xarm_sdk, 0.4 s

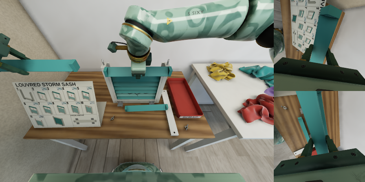R 495 -6 1061, 43 0 -90, 90 0 43, 42. L 456 421 1118, 42 0 -91, 91 0 42, 42. Base. Head 0 50. Camera 162 0 1322, 64 0 -77, 0 -100 0
right.set_servo_cartesian([495.1, -5.8, 1061.2, 154.6, 0.3, 90.1])
right.set_gripper_position(327)
left.set_servo_cartesian([455.6, 421.2, 1117.6, 155.1, 0.0, 90.1])
left.set_gripper_position(327)
base.move(0.0, 0.0, 0.0)
head.move(-0.1, 50.0)

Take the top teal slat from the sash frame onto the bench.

right.set_servo_cartesian([467.6, -30.2, 959.2, 154.9, 1.8, 90.0])
right.set_gripper_position(251)
left.set_servo_cartesian([455.8, 421.2, 1117.9, 155.1, 0.0, 90.1])
left.set_gripper_position(252)
base.move(0.0, 0.1, 0.0)
head.move(0.0, 50.0)
